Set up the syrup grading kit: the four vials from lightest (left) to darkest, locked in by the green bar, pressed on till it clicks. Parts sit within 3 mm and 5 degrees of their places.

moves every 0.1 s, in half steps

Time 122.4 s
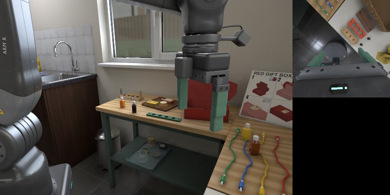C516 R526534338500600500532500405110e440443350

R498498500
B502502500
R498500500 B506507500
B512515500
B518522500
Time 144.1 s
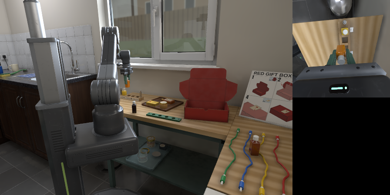C516 R456576622500600500552500585028e446482534

R504554538
R501558518
R501560506
R500550500
R500536498
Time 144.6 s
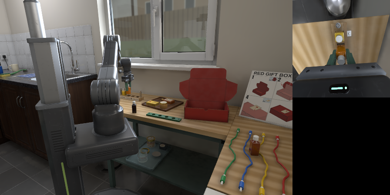C516 R457591626500600500552500585028e446494541

R499516496
hold
hold
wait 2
R500500498
R500504498
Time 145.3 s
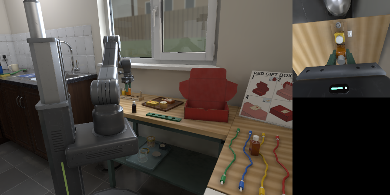C516 R457593626500600500552500585028e446494542

R500508498
R500508498
R500510498
R500510498
R500508498
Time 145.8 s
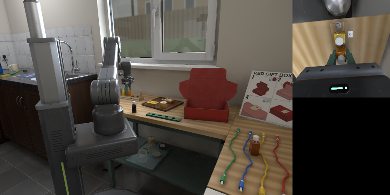C516 R456596626500600500552500585028e446496543

R500508498500502500500
R500508498
R500508500
R500508498
R500506498
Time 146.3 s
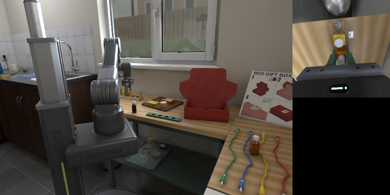C516 R456599626500600500553500585028e446497543

hold
hold
R500498498500500500532
hold
hold
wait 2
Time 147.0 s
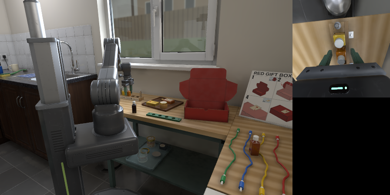C516 R456599626500600500553500585060e446498544

hold
R502490498
R502470498
R502448498
R502430498
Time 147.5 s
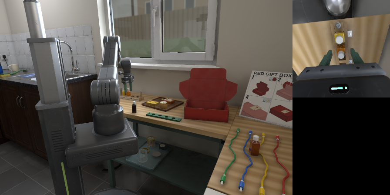C516 R456593626500600500553500585060e446495542

R504424489
R514430475
R527440457500502500500
R542446438500506500500
R554448422500508500500
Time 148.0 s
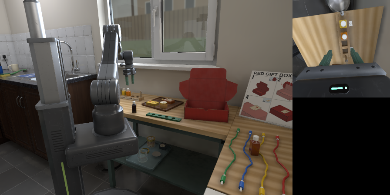C516 R462575617500600500555500584060e449480532

R562452410500510500500
R565460404498512500500
R567466402498514498500
R569470401500516498500
R568472399500516500500
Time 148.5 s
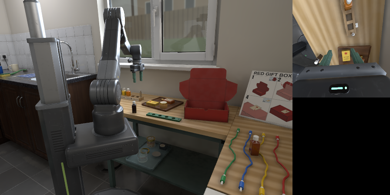C516 R480565591500600501565499576060e458461513

R568476399498516500500
R569478401498518500500
R571480401498518500500
R571482401500520498500
R570486399500520498500
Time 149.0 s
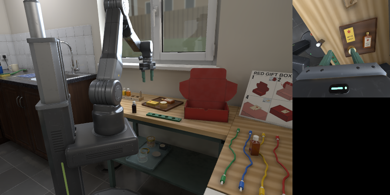C516 R501559561500600500578500563060e465450494

R568486399498520500500
R569488401498522500500
R571490401500522498500
R570492399500520498500
R570492399498522500500
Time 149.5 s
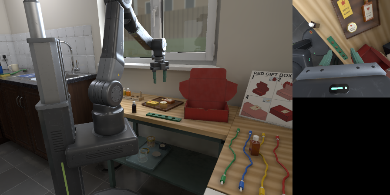C516 R520557534500600500589500546060e469445478

R570494399498522500500
R572494399500522498500
R572496399500522498500
R572498401498522500500
R571500401498522500500
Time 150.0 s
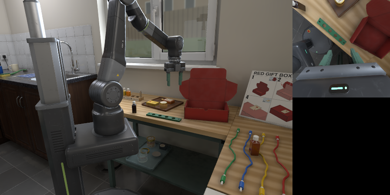C516 R540556506499600500597501525060e474444469

R571500401500520498500
R572502401500520498500
R572504401498520498500
R572504401498520498500
R572506401498520500500
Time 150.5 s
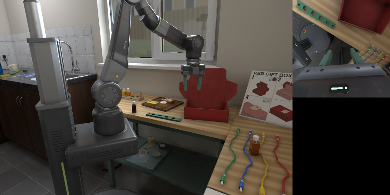C516 R559557478500600500600500506060e484445463

R572508401498518500500
R574512400500516498500
R573512403500516498500
R573514403498516498500
R573518403498514498500
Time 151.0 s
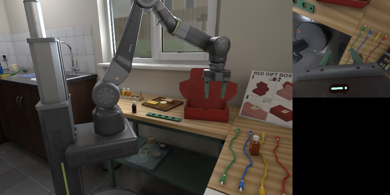C516 R577560454500600500600500492060e500451456

R571522403500512500500
R571524403500512500500
R569528403498510498500
R566534408498506498500
R561540415500504498500
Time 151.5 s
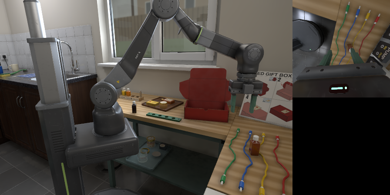C516 R598569425499600500598501482060e519462446

R552544426
R539548445
R527546465
R513540484
R503528493
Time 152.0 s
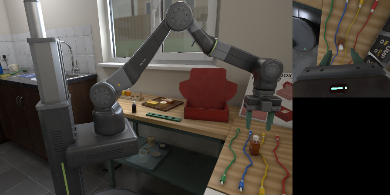C516 R607580413500600500598500481060e531474439

R498514500
hold
hold
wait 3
R496496503
R497496505
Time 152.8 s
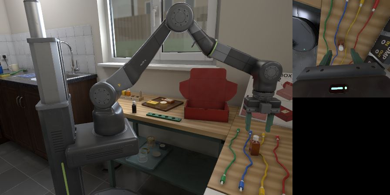C516 R607582414500600500598500481060e532474439

hold
hold
hold
R496522501500498500500
R496548501500496500500
R496564501
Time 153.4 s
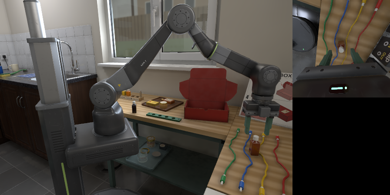C516 R606587414500600500599500483060e534477439

R498566500
R498558500
R498542500
R496520501
hold
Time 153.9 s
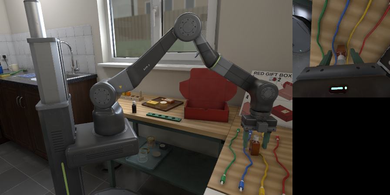C516 R606601414500600500599500483060e539483438

R498498502
hold
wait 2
R498498500500500500460
R498498500500500500460
R498498500500500500460
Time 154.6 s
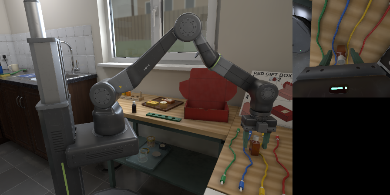C516 R606601414500600500599500483060e539483438

hold
hold
R496498501500500500460
R496498501500500500490
R498498500500500500490
R498486502500500500490
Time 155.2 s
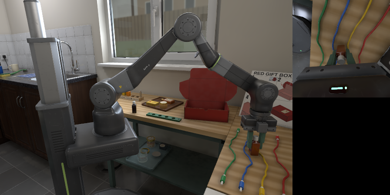C516 R606601414500600500599500483028e539483438

R498464502
R493444509
R485434521500498500500
R474432541500496500500
R460434562500494500500
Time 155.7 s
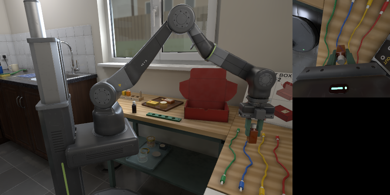C516 R604589417500600500599500484028e532474441

R449438580500490500500
R440444591500488500500
R435450596500486500500
R433456598500486500500
R432462601500484502500
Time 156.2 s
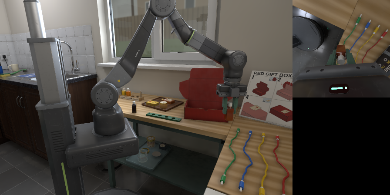C516 R588573443500600499600500496028e514459453

R432466603500482502500
R432468603500482500500
R430470601502482500500
R430474601502480500500
R430478603500478502500
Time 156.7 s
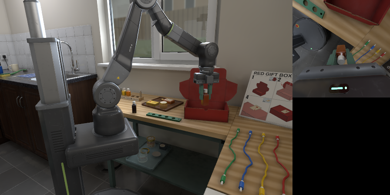C516 R569565471501600500599499514028e496450463

R430480603500478502500
R430480603502478500500
R428482603502478500500
R428484603500478502500
R430486603500478502500
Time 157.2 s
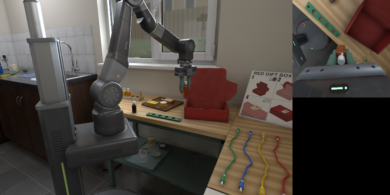C516 R550560500500600499594500534028e482446470

R430488603502476500500
R428490603502476500500
R428492603502478502500
R428494603500478502500
R430496603500478500500
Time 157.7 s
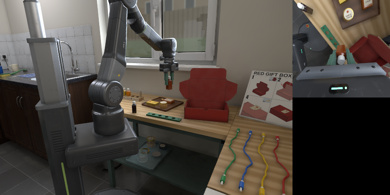C516 R530558528500600499584500553028e474446478

R428498603502478500500
R428498603502478502500
R428500603500478502500
R429504605500480502500
R428506603502480500500
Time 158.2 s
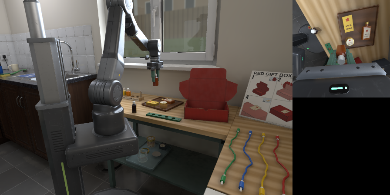C516 R510558557500600499572501570028e469450491

R430508603502480500500
R430510601502482502500
R428514601502484502500
R428518601502486500500
R430522601500486500500
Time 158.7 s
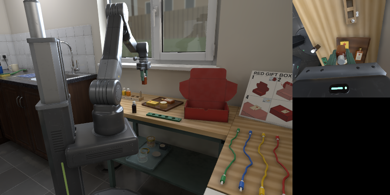C516 R490562585500600500559500580028e462459509

R429526599500488502500
R429532597502490502500
R434538592502492500500
R439546585
R449552571
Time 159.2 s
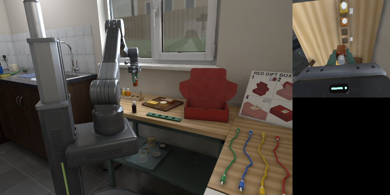C516 R472572611500600499552500585028e454475528

R462554553
R477558532
R490564514
R498560502
R500548498
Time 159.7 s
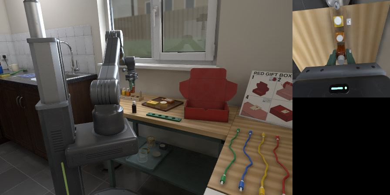C516 R466588620500600500552500585028e451488538

R500528498
R500510498
hold
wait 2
R502498498
R503498495
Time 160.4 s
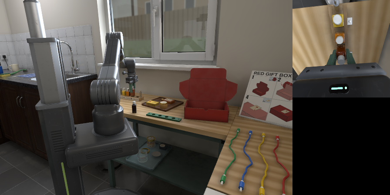C516 R466592620500600500552500585028e451490539

hold
hold
hold
R500500498
R500502498
R498506498
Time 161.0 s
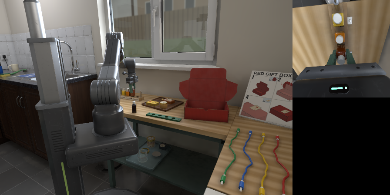C516 R466593619500600500552500585028e451490539

R498508498
R500508498
R502508498
R501508496
R499510496
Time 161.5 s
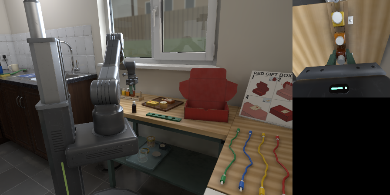C516 R466596619500600500552500585028e451491540

R500510498
R500508500
R500508498
R500508498
hold
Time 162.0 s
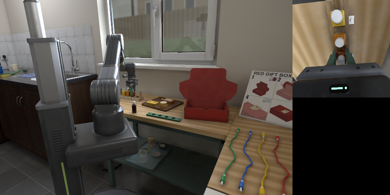C516 R466599619500600500552500585028e451493541

hold
R500498498500500500532
hold
hold
hold
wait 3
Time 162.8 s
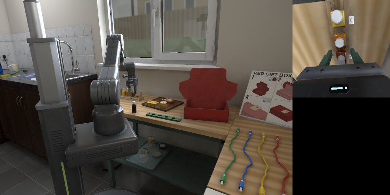C516 R466599619500600500552500585060e451493541

R500482498
R500460498
R502438498
R501424494
R503420481500498500500
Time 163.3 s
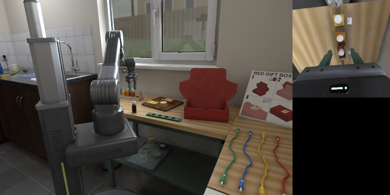C516 R466589619500600500552500585060e451487537

R504424463500494500500
R506428438500488500500
R509430419500484500500
R512440403500480500500
R512452392498476500500
